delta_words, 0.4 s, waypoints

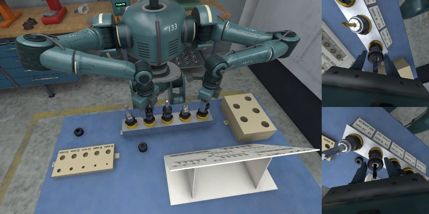R -71 542 430, -1 100 -1, 61 1 79, 50. L 182 544 463, 0 100 0, 56 0 83, 50. Base. Camera 690, -2 77 64, 100 3 0

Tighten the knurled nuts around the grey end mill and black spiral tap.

R right 0 ccw 47 L right 0 ccw 46 B500500500
